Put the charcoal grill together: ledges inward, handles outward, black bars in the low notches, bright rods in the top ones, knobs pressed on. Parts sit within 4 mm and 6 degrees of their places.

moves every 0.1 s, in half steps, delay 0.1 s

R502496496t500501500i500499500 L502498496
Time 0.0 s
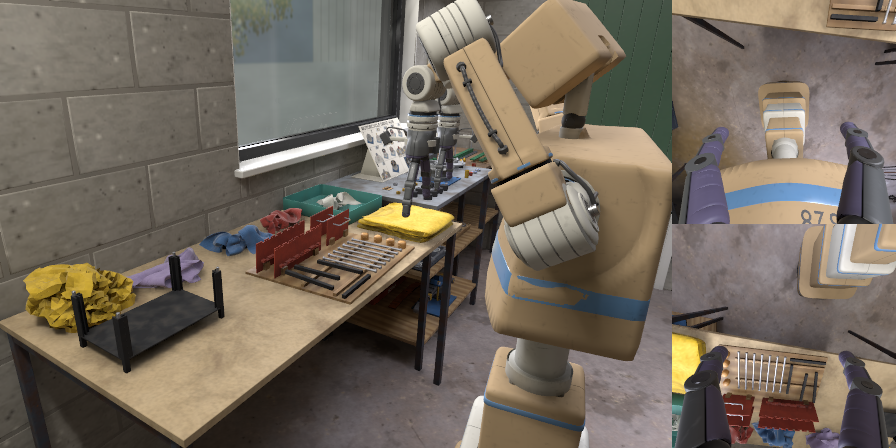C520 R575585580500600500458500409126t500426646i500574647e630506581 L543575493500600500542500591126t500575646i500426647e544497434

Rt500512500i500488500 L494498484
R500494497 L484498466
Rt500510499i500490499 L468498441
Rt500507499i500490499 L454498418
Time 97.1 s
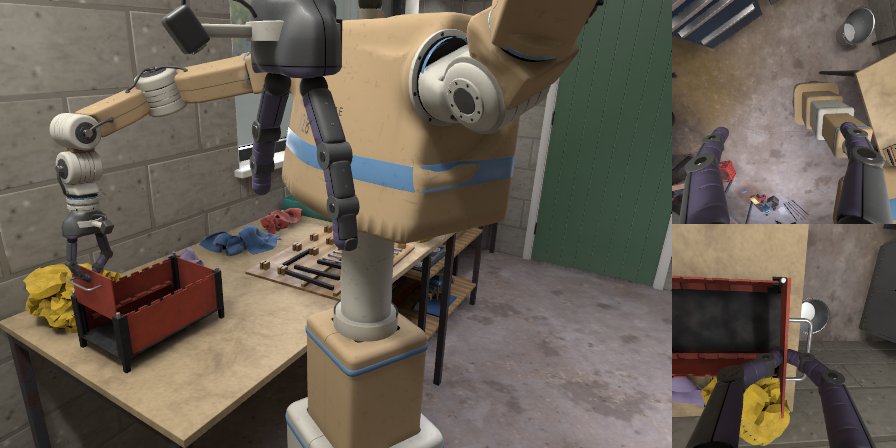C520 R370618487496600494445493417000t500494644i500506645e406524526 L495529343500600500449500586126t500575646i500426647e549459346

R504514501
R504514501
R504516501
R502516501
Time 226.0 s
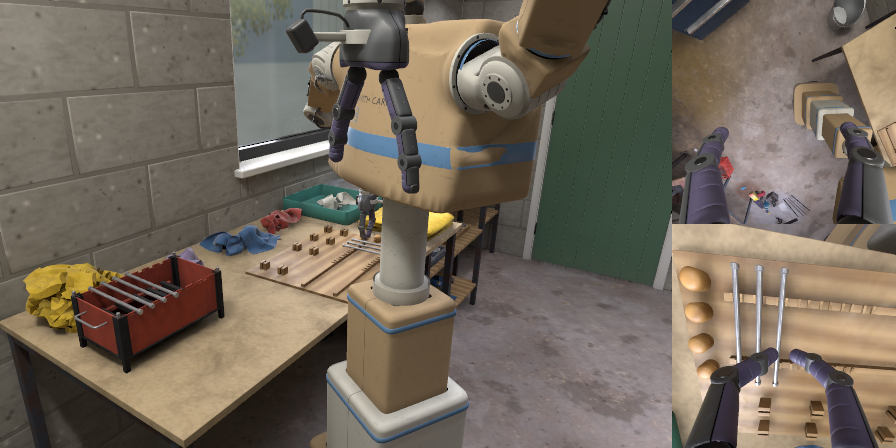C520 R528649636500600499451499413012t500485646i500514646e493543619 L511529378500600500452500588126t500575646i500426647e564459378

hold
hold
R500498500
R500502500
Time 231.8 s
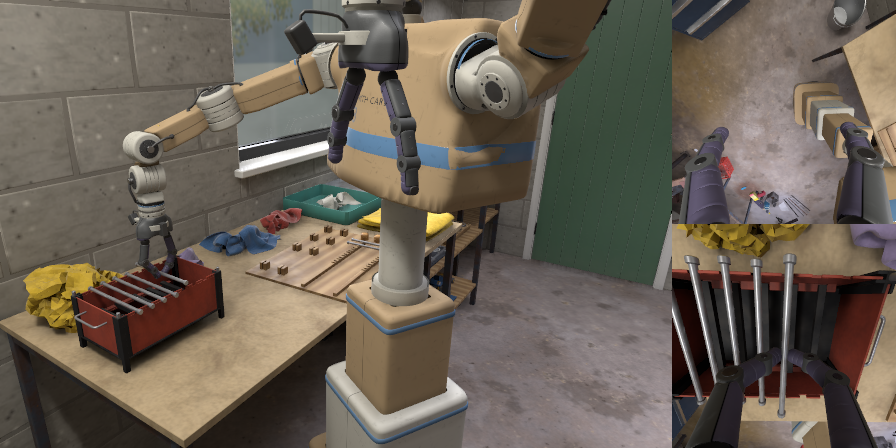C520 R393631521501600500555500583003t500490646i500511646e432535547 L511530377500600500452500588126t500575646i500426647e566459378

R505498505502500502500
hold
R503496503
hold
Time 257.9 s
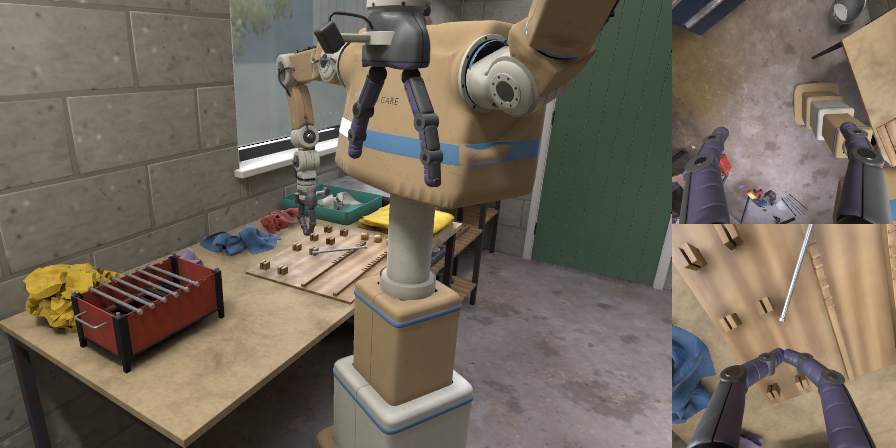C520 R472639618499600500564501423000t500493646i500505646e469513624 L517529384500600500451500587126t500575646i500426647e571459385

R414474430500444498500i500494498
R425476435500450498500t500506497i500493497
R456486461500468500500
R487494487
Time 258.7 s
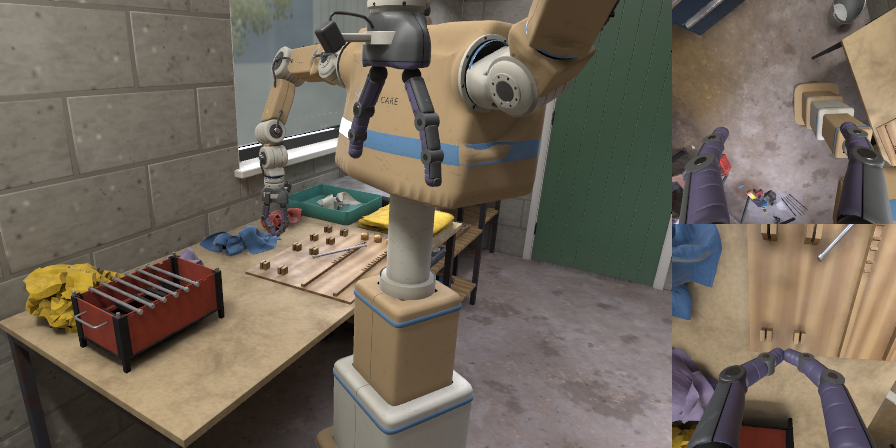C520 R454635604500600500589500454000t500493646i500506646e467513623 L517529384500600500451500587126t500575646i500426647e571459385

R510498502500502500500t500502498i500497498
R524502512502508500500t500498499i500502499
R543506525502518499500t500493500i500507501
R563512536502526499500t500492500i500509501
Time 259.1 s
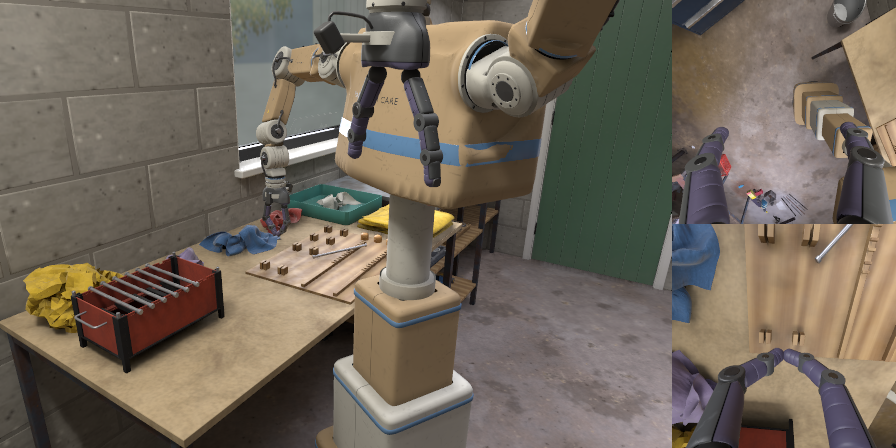C520 R457636606500600501587501450000t500491646i500507646e468513623 L517529384500600500451500587126t500575646i500426647e571459385

R577514545503530497500
R585516549505534497500
R587516550505536497500t500500501i500501500
R587516550503536497500
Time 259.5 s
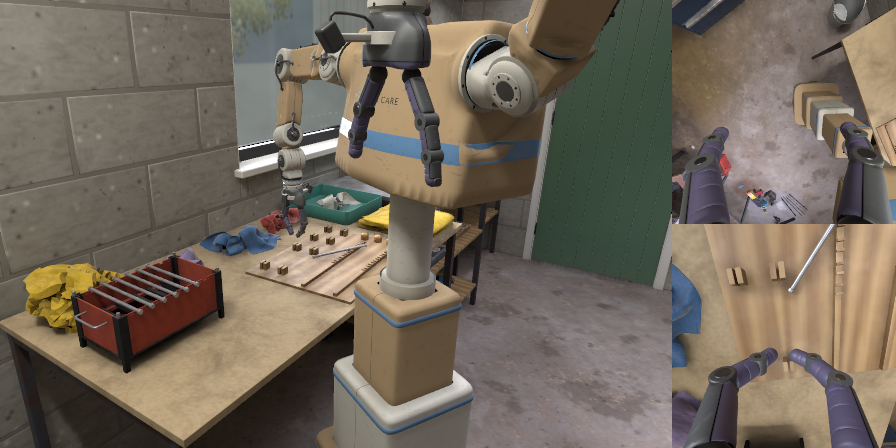C520 R473639615503600503573500432014t500484646i500515647e469514624 L517529384500600500451500587126t500575646i500426647e571459385

R584516551503534497500t500501500
R585516549503534497500
R587516550503534497500
R585516549503534497500
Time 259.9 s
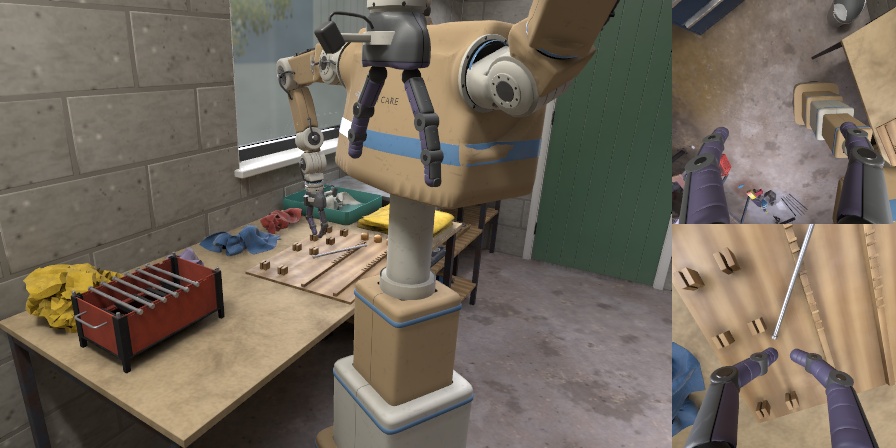C520 R490643626506600504554500416013t500485646i500515647e471520624 L517529384500600500451500587126t500575646i500426647e571459385

R577520545503530497500
R556526532501522496500
R535524519500514498500
R515512508
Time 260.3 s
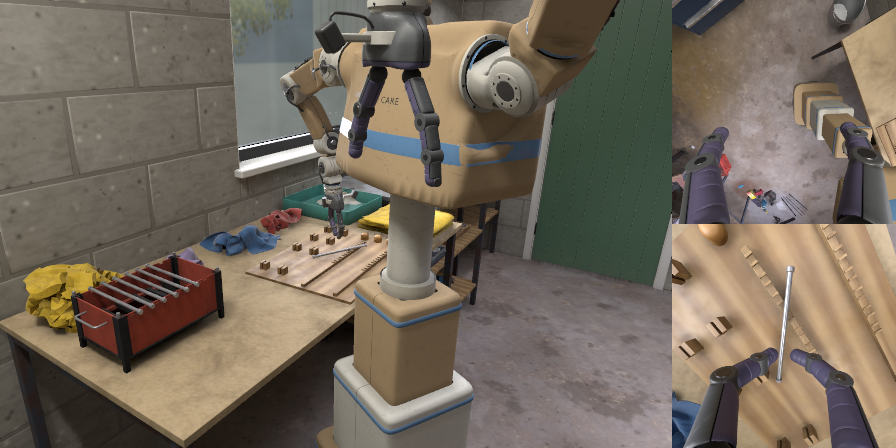C520 R503648634510599503537499407013t500485646i500515647e474529624 L517529384500600500451500587126t500575646i500426647e571459385

hold
hold
R502498499
hold
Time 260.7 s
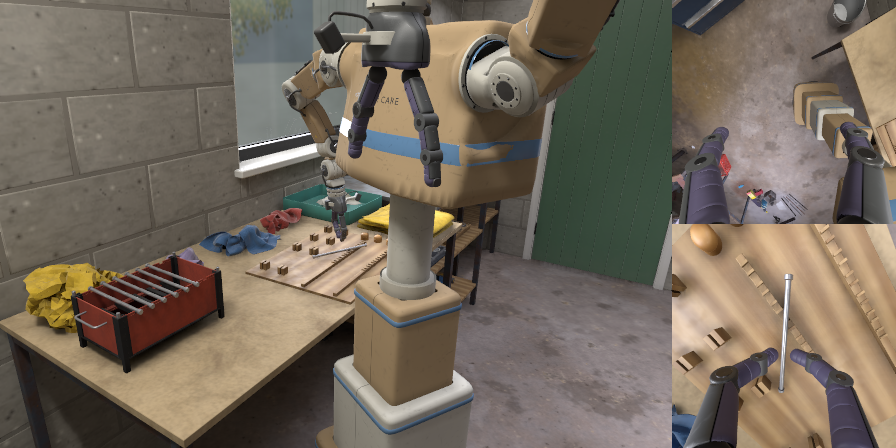C520 R504649634510599504536500407013t500485646i500515647e474529624 L517529384500600500451500587126t500575646i500426647e571459385

hold
R504498499
hold
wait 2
R501506502495500497500
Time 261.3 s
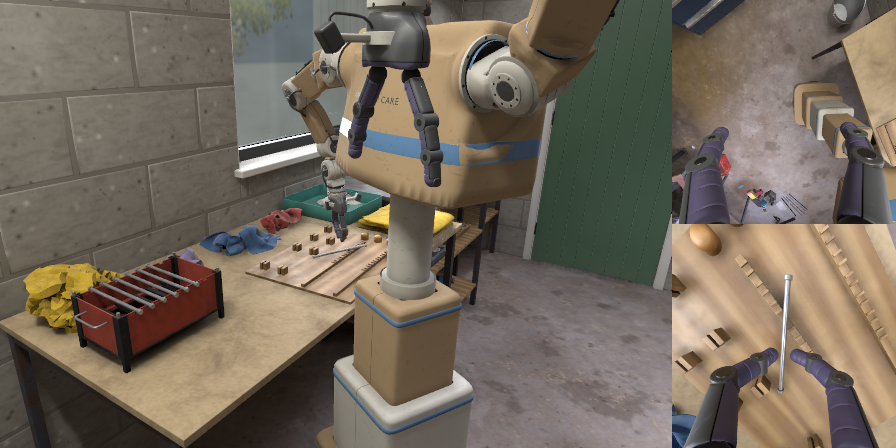C520 R505649634510599504536500407013t500485646i500515647e474529624 L517529384500600500451500587126t500575646i500426647e571459385

R500514502489502495500
R499520504485504494500
R499524504483504492500
R499526504481504491500
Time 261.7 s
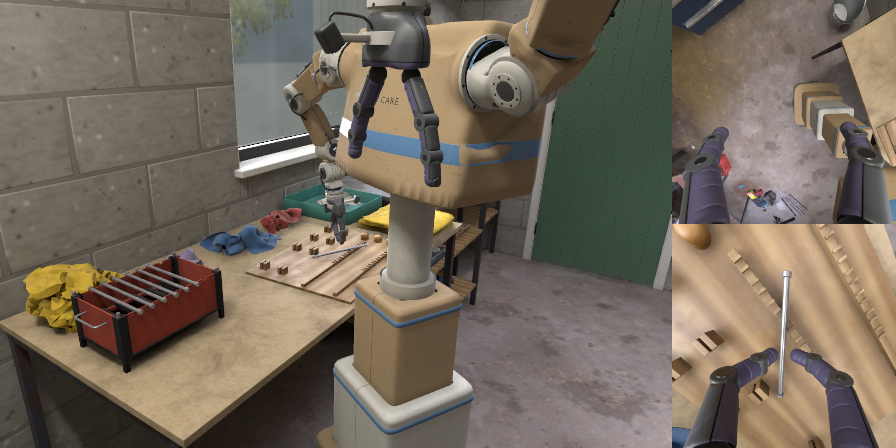C520 R504654635514599494534489406013t500485646i500515647e476534623 L517529384500600500451500587126t500575646i500426647e571459385

R497528503483504494500
R502528500489504495500
R507528496
R507518496498500500500
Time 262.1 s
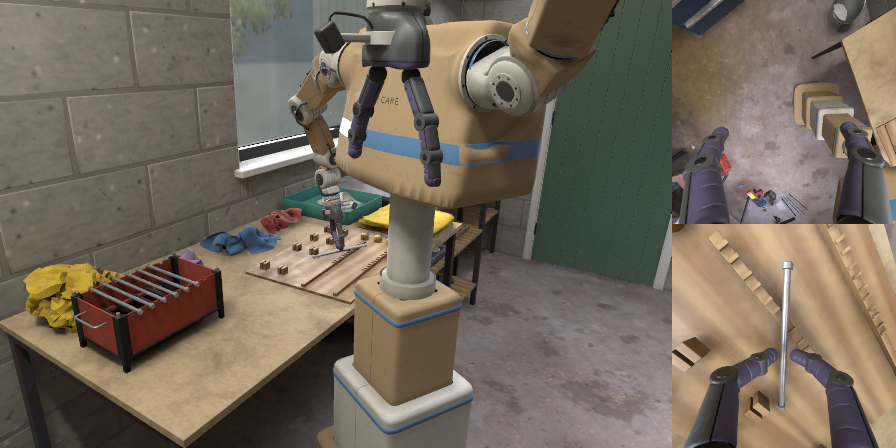C520 R504660635518597485531479407013t500485646i500515647e480542621 L517529384500600500451500587126t500575646i500426647e571459385

hold
hold
hold
R500500500t500505500i500495500
R502502500
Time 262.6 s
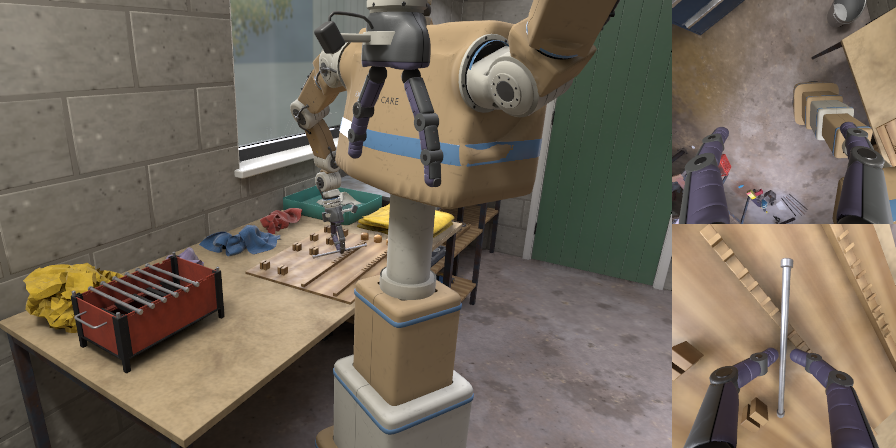C520 R504661635518597484531479407011t500486646i500514647e481543621 L517529384500600500451500587126t500575646i500426647e571459385

Rt500505500i500495500
Rt500501500
Rt500503499i500494498
Rt500505498i500491496
hold
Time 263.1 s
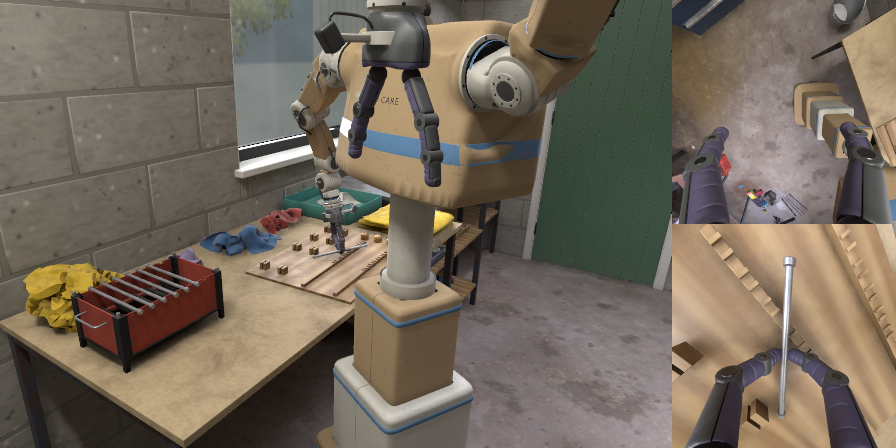C520 R504661635518597484531479407005t500489646i500511647e481543621 L517529384500600500451500587126t500575646i500426647e571459385

R500492498t500506497i500491496
R497470495500498500500
R491448487502492500500
R467444465501478502500
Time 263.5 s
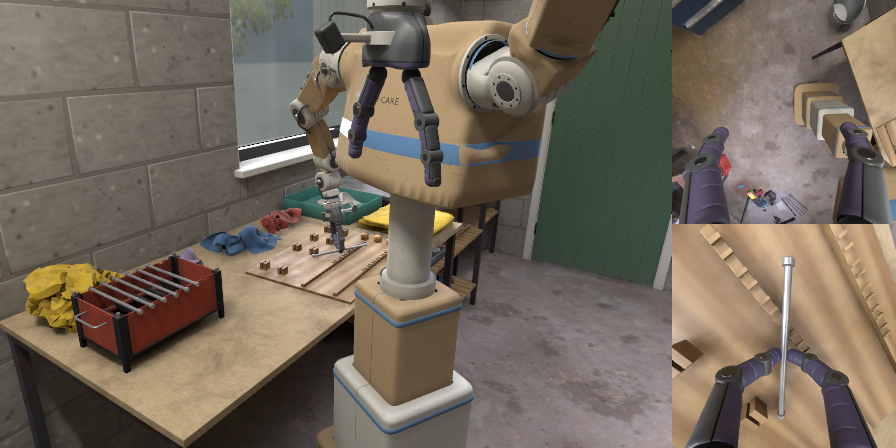C520 R504658634518597485532480408003t500490646i500510646e477538622 L517529384500600500451500587126t500575646i500426647e571459386

R440450440501462504500
R428458425501454504500
R425462420501450502500
R423464418501448502500
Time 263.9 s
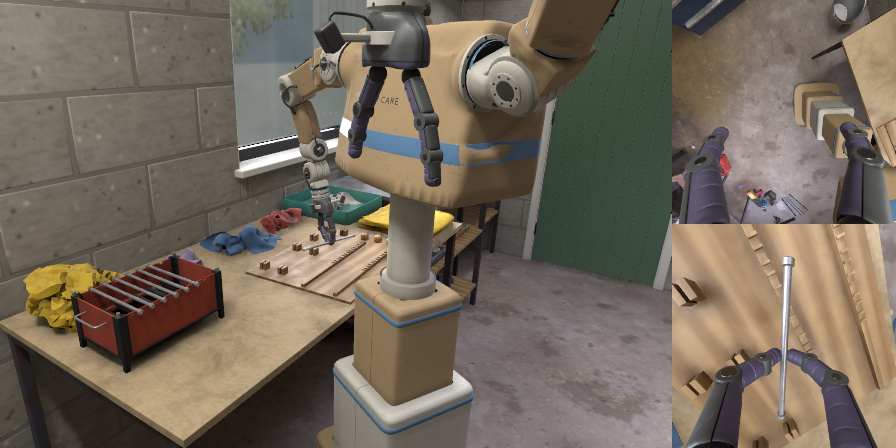C520 R491649622518598491556482419003t500490646i500510646e469523623 L517529384500600500451500587126t500575646i500426647e571459385

R424466422501448504500
R424468422501450506500
R422468422501450506500
R425466420501450504500
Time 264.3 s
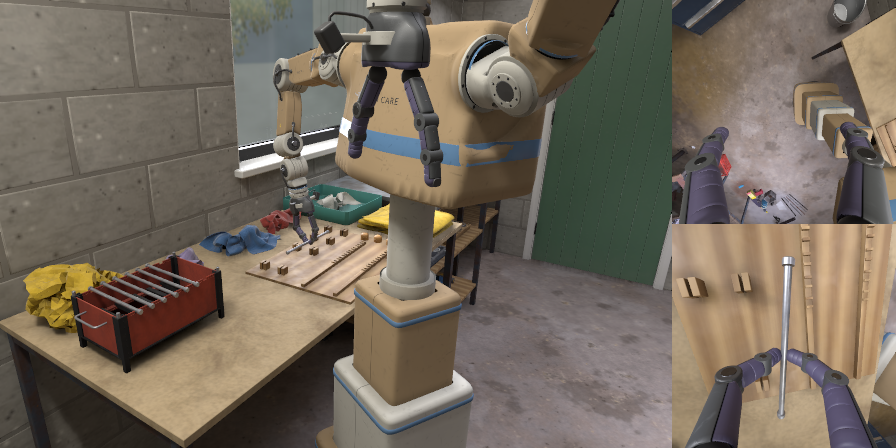C520 R475642606516599499582486444003t500490646i500510646e466519622 L517529384500600500451500587126t500575646i500426647e571459385

R423466420501448504500
R426468424499450504500
R423468420499450506500e461524466
R426468422499450506500
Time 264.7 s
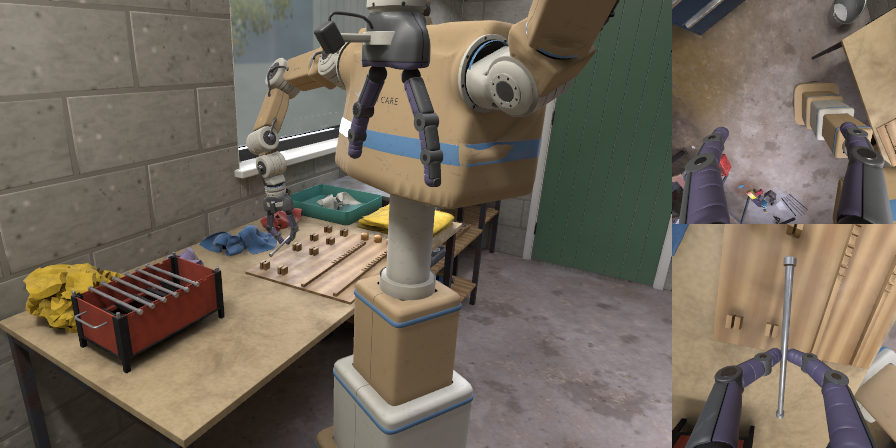C520 R458636590513599504597489478003t500490646i500510646e461523617 L517529384500600500451500587126t500575646i500426647e571459385

R426466422499450506500
R424466422499450504500
R424468422497450503500
R424470422497450503500
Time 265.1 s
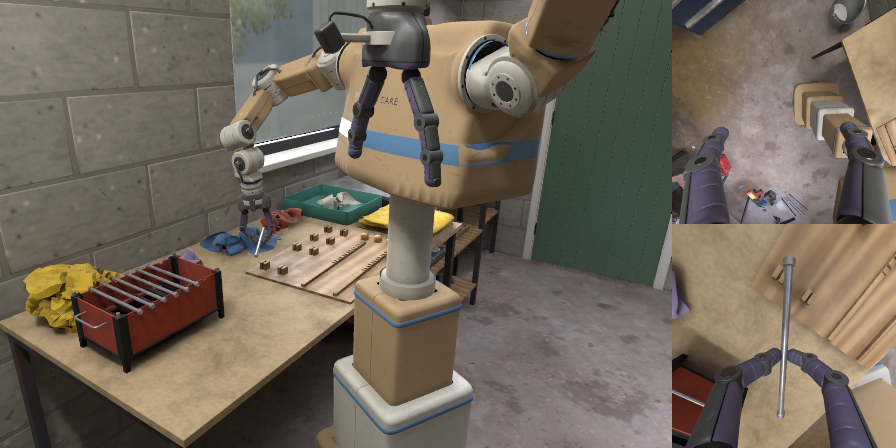C520 R442630574507600506599492514003t500490646i500510646e451527608 L517529384500600500451500587126t500575646i500426647e571459385

R424476422497450505500
R423484420495450505500
R422492422495450503500
R420496421495450503500
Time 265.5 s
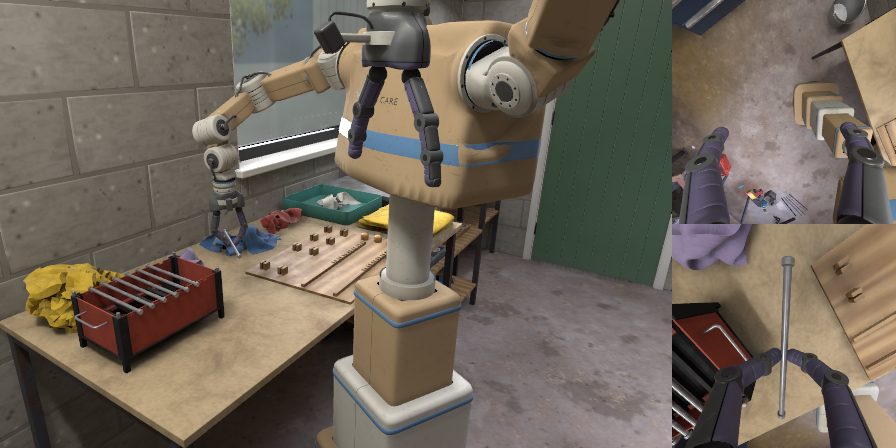C520 R425626557503600504588495548003t500490646i500510646e443531594 L517529384500600500451500587126t500575646i500426647e571459385

R421498419495450503500
R423498420495450505500
R427502427495454505500
R449516449495466503500
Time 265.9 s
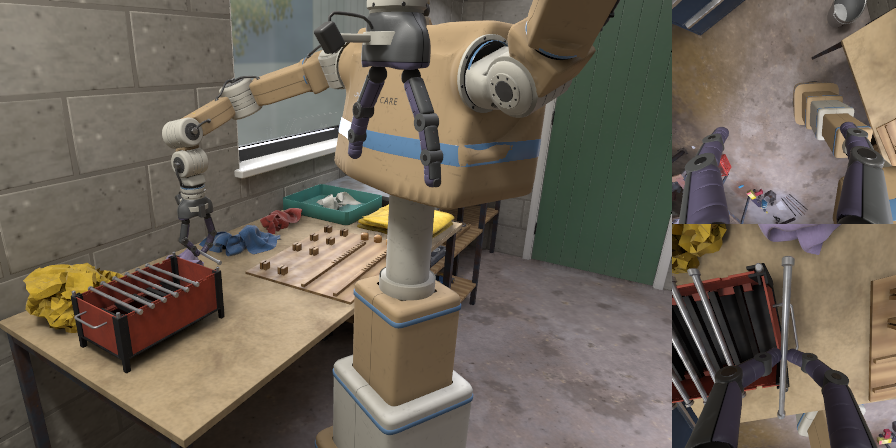C520 R408626541501600501565499576003t500490646i500510646e436532575 L517529384500600500451500587126t500575646i500426647e572459385

R472530473498480501500
R491524494
hold
R503498503500500502500
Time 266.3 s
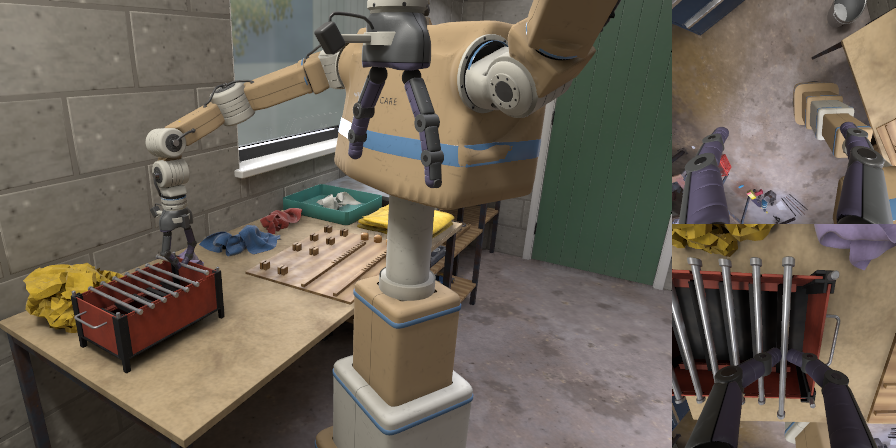C520 R402631535500600500555500584003t500490646i500510646e436534567 L517530383500600500451500587126t500575646i500426647e572459385

hold
hold
hold
hold
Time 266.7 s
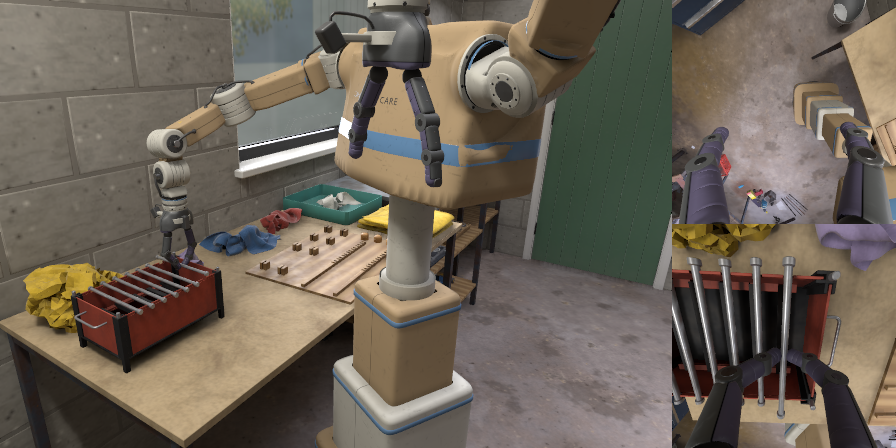C520 R402631535500600500555500584003t500490646i500510646e436534568 L517529384500600500451500587126t500575646i500426647e572459385

hold
hold
hold
hold
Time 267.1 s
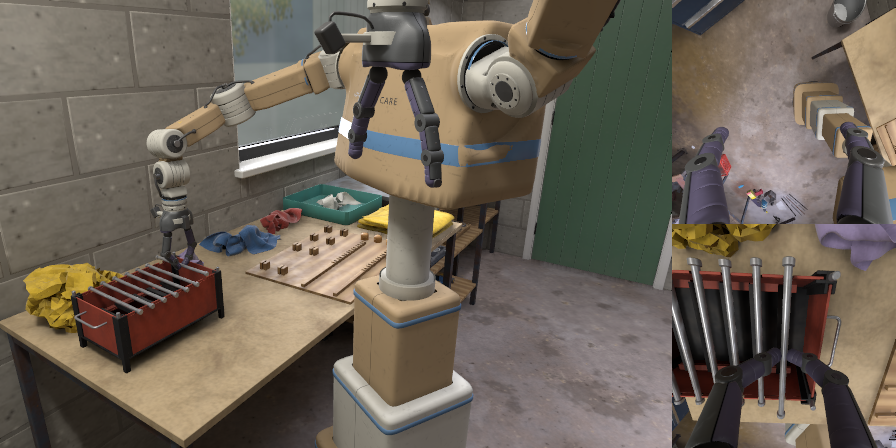C520 R402631535500600500555500584003t500490646i500510646e436534568 L517529384500600500451500587126t500575646i500426647e572459385

hold
hold
R504496501
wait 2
R503504503
R503510503
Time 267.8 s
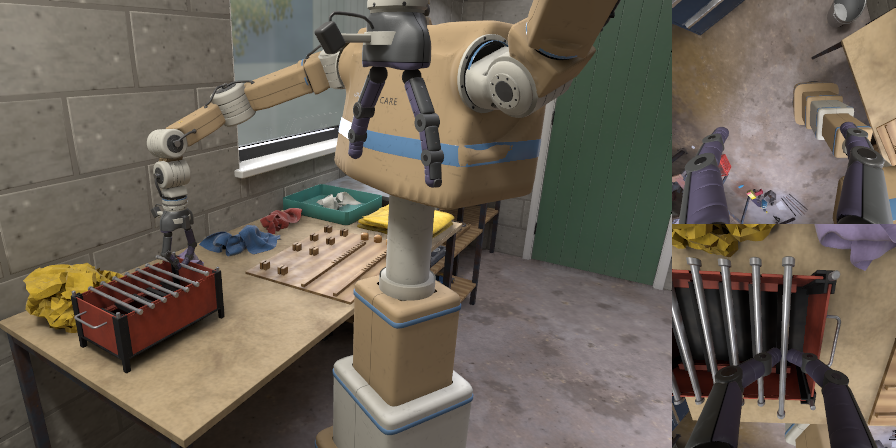C520 R402632535500600500555500584003t500490646i500510646e436535568 L517529384500600500451500587126t500575646i500426647e572459385

R504514501
R502512500
R502506500
hold
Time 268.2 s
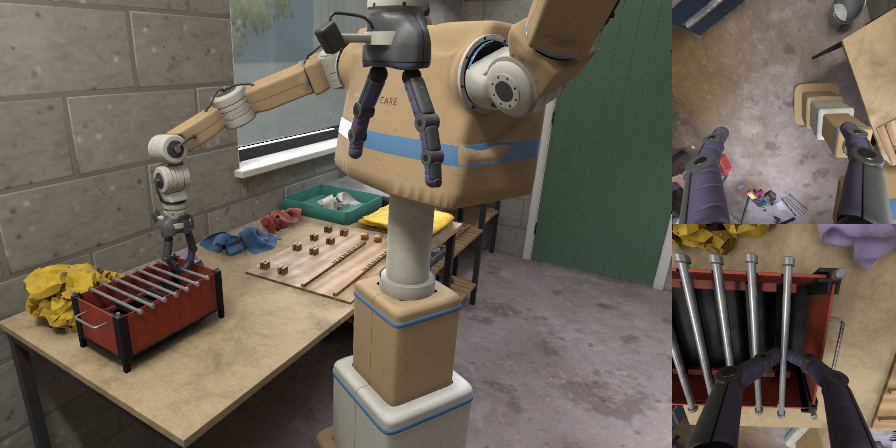C520 R402635535500600500555500584003t500490646i500510646e436536566 L517529384500600500451500587126t500575646i500426647e572459385

hold
hold
R504498501t500503499i500496499
Rt500501500i500499500
Rt500498500i500502500
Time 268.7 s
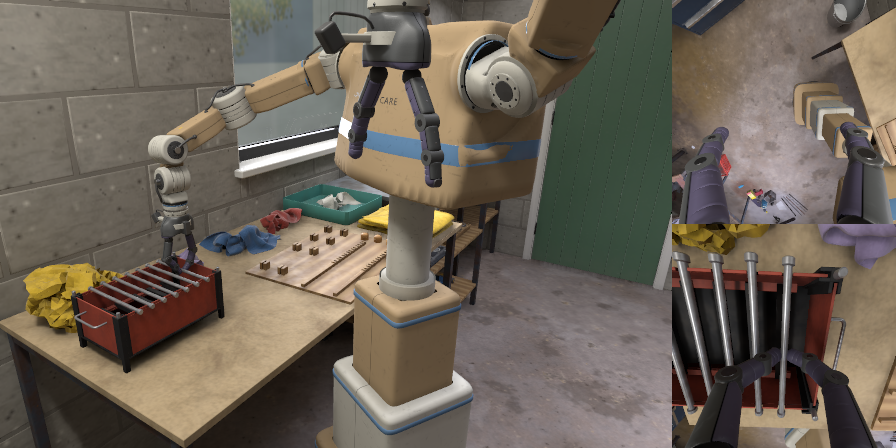C520 R402635535500600500555500584004t500489646i500510647e436536566 L517529384500600500451500587126t500575646i500426647e572459385

R504494501t500496500i500504500
R504490501
R502482500
R502468500
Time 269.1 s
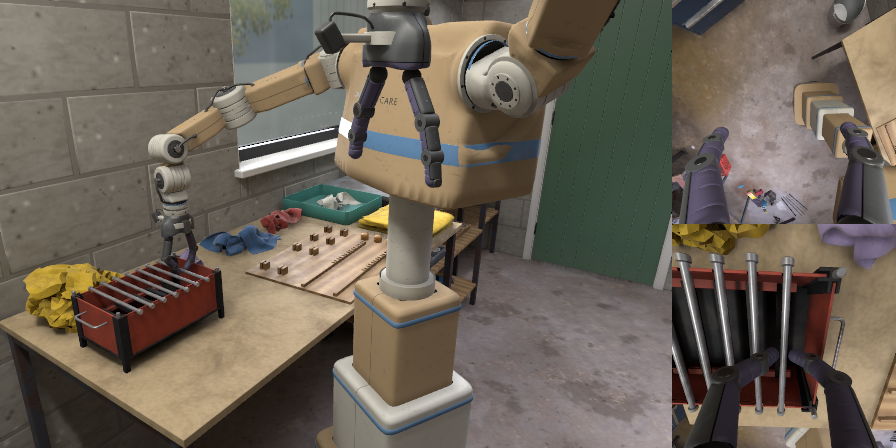C520 R402633535500600500555500584012t500485646i500514647e436535567 L517529384500600500451500587126t500575646i500426647e572459385

R503458503
R503452503
R504456501
R502468500
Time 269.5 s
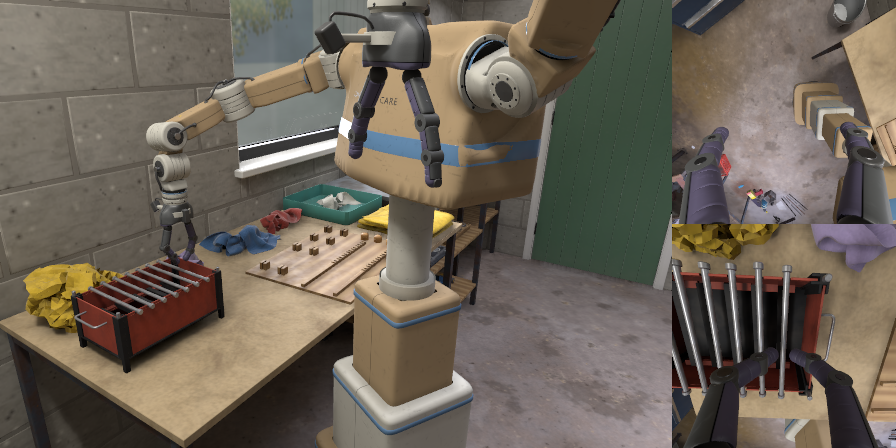C520 R402625535499600500555501584012t500485646i500514647e435531571 L517529384500600500451500587126t500575646i500426647e572459385

hold
hold
hold
B496500500
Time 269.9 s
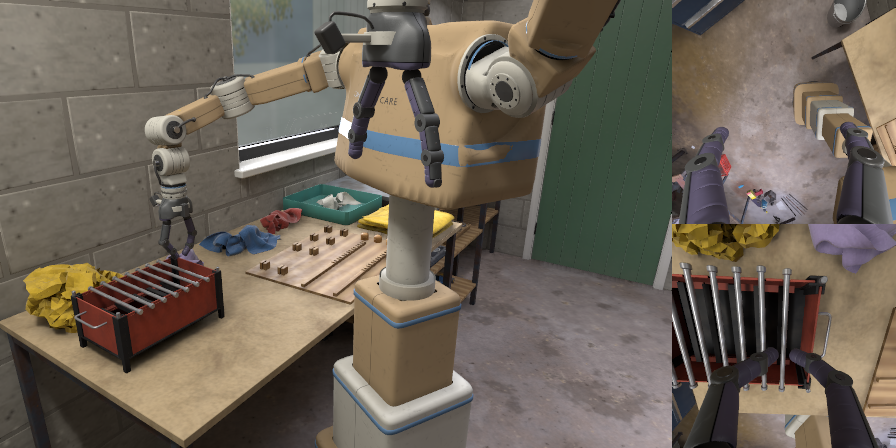C520 R402623535500600500555500584012t500485646i500514647e435530571 L517529383500600500451500587126t500575646i500426647e572459385

B486499499
B471497498
B456496497
B445496497
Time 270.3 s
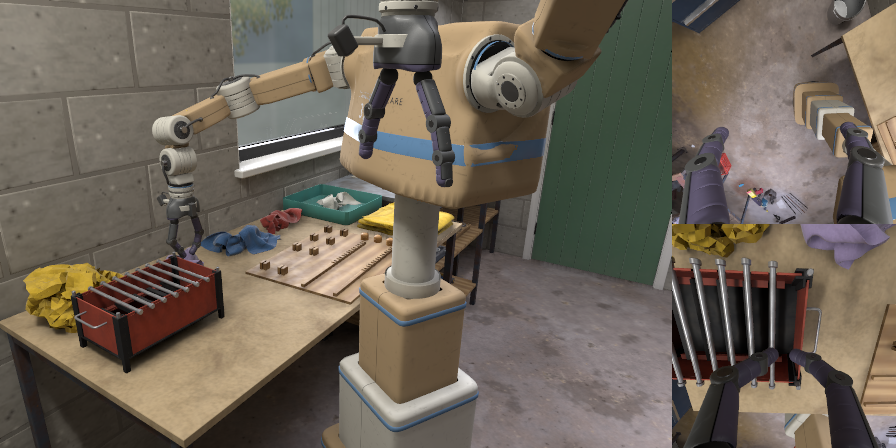C520 R411624542500600500555500583012t500485646i500514647e445530579 L525530389501600500452500588126t500575646i500426647e581459391

B442496497
B441495497
B447496497
B456497497
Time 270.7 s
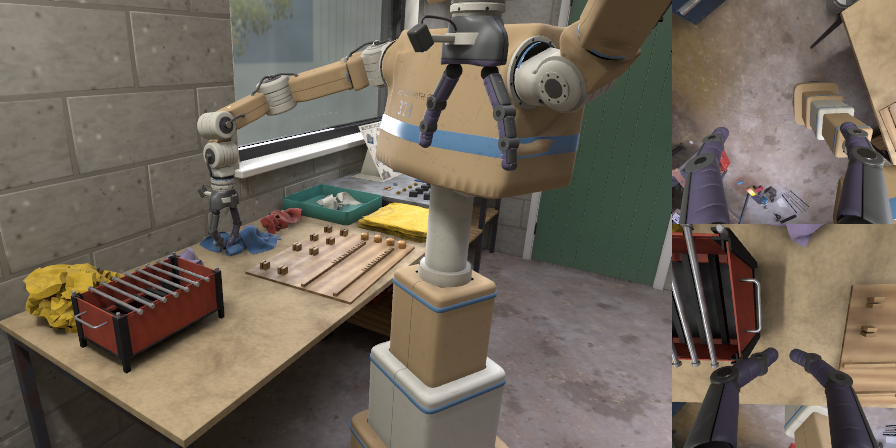C520 R432623557500600500556501583012t500485646i500514647e465530591 L545529403500600500452500588126t500575646i500426647e598459404

B472498498
B487498499
hold
hold
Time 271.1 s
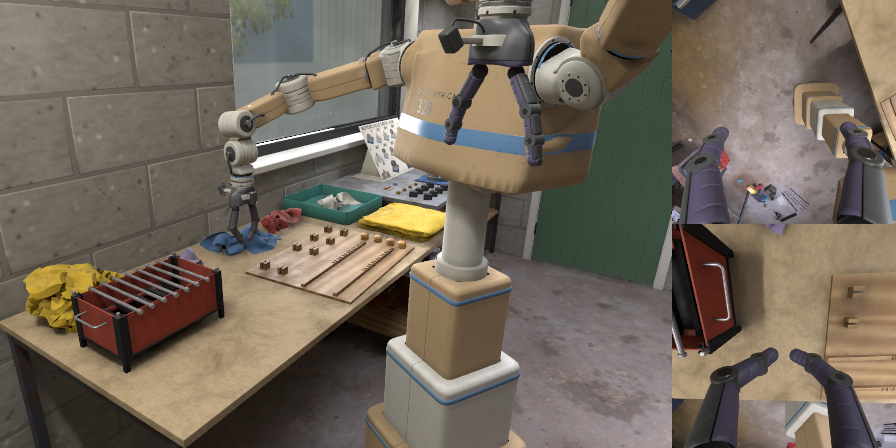C520 R438623561500600500556501583012t500485646i500514647e471530595 L550529407500600500453500588126t500575646i500426647e604459408

hold
hold
hold
hold
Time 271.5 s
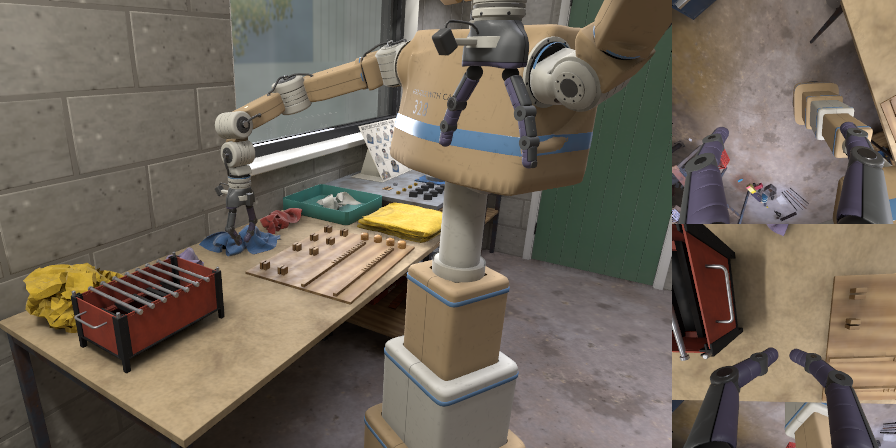C520 R438623561500600500556500583012t500485646i500514647e471530596 L550529407500600500453500588126t500575646i500426647e605459408

hold
hold
hold
hold
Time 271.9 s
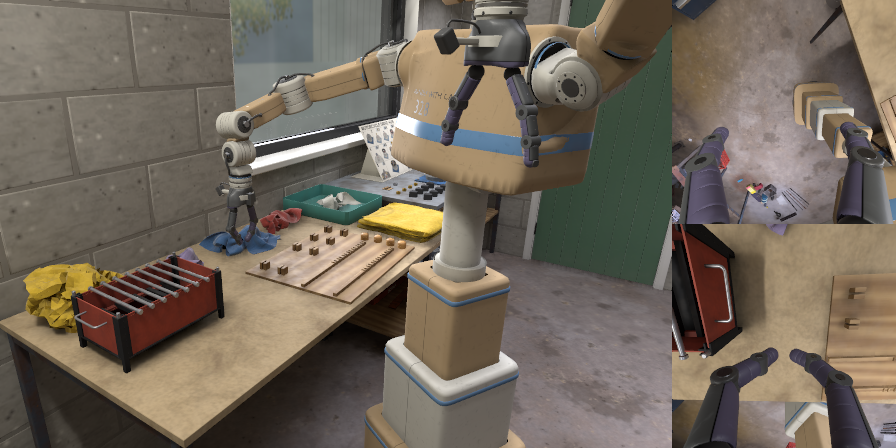C520 R438624561500600500556500583012t500485646i500514647e471530596 L550530407500600500453500588126t500575646i500426647e604459408

R518500522500514500500t500489500i500511500
R531506546500530500500t500488500i500512500
R545512574500546500500
R556514588500556500500
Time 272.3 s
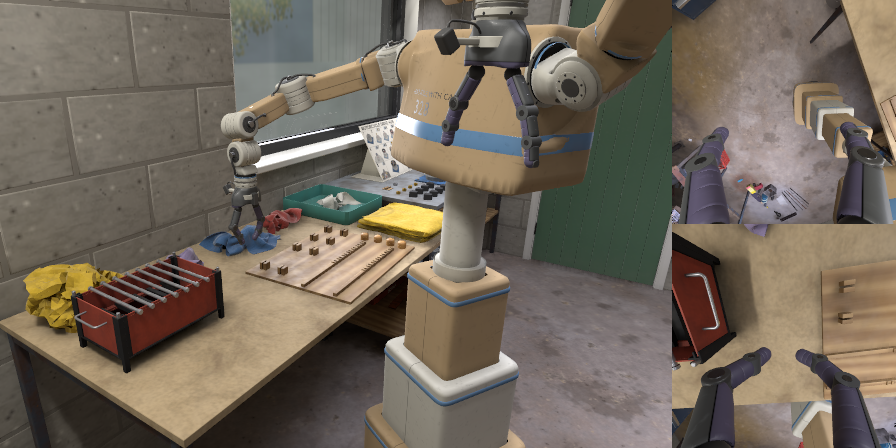C520 R443625569500600500571500570033t500474646i500524647e474531606 L550530407500600500453500588126t500575646i500426647e605459408

R563516594500562500500
R567516595500566500500
R568516591498564500500
R571516587498562500500
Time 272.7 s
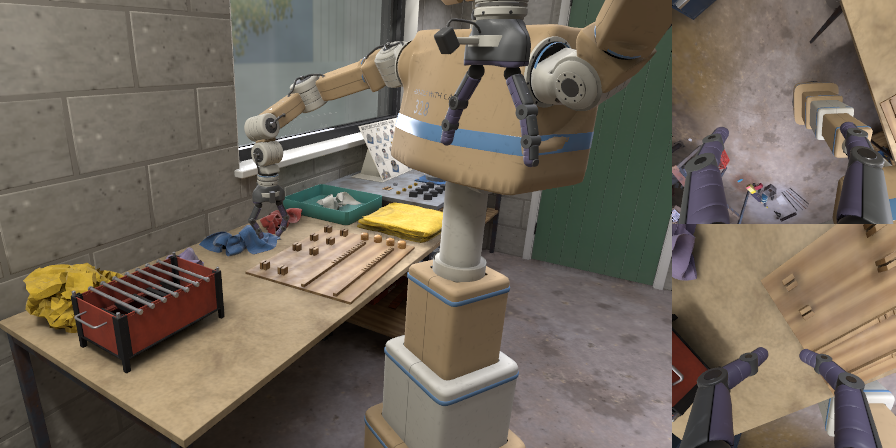C520 R456629588499600500595501532036t500473646i500526647e484531625 L550529407500600500453500588126t500575646i500426647e604459408

R573516586500562498500
R573516584500564498500
R576516583500564500500
R578516581500562500500
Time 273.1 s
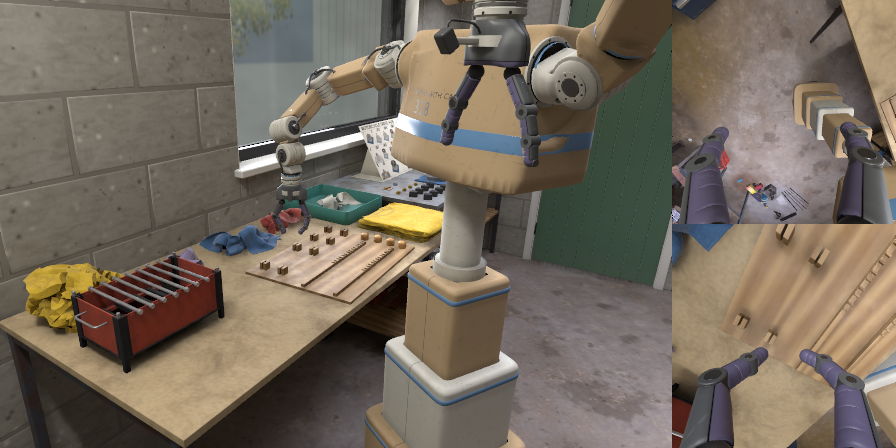C520 R471633606500600501599500487036t500473646i500526647e494525639 L550529407500600500453500588126t500575646i500426647e604459408

R583516578498562500500
R585516578498564500500
R588516575500564500500
R588518573500564500500
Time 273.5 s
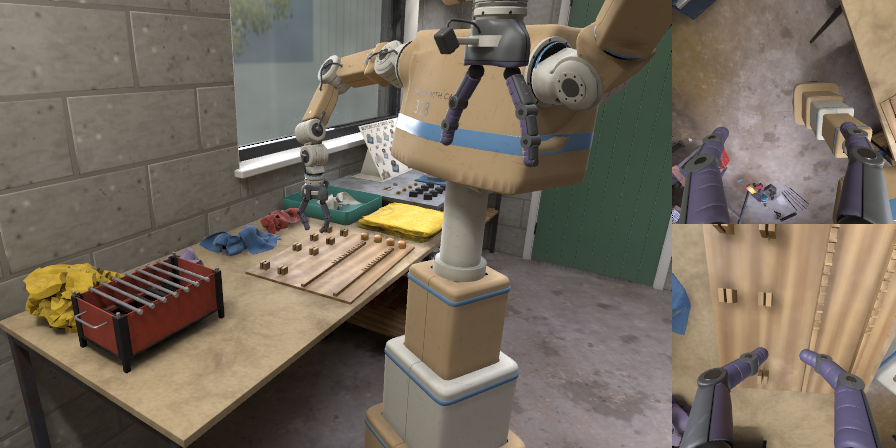C520 R488637622500600500583500445036t500473646i500526647e502518646 L550529407500600500453500588126t500575646i500426647e604459408

R591518570500564500500
R591516568500564502500
R594516566500566502500
R594516564500564500500
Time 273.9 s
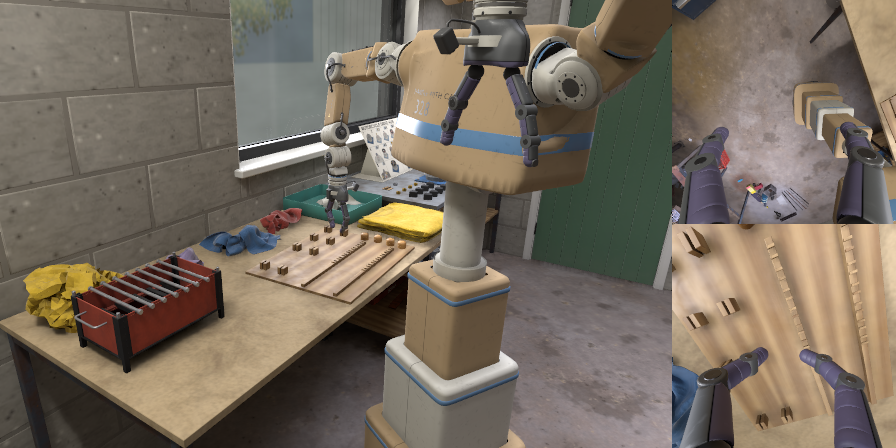C520 R506641636500600501550500413036t500473646i500526647e505516648 L550529407500600500453500588126t500575646i500426647e604459408

R599516561500564500500
R600516557500564502500
R603516554500566502500
R600516549500564502500
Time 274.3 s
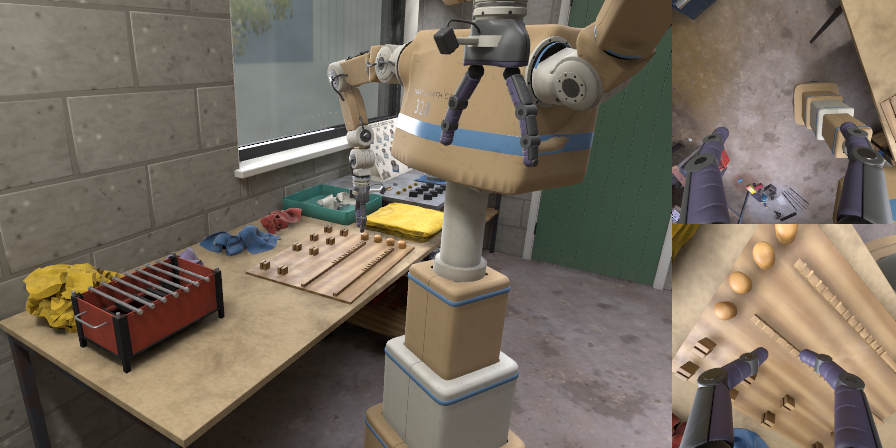C520 R527645649500600500505500400036t500473646i500526647e508522649 L550529407500600500453500588126t500575646i500426647e604459408

R602516547500564502500e527562498
R599518545500560500500e534566495
R578524536500548500500
R556528525500534500500
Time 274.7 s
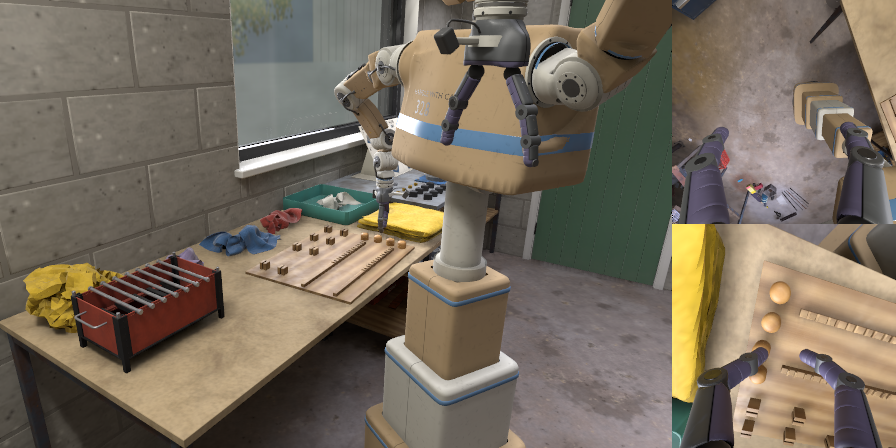C520 R546649658501600500465500406036t500473646i500526647e515535648 L550529407500600500453500588126t500575646i500426647e604459408

R528520510502518502500
R510506502502506502500
hold
hold
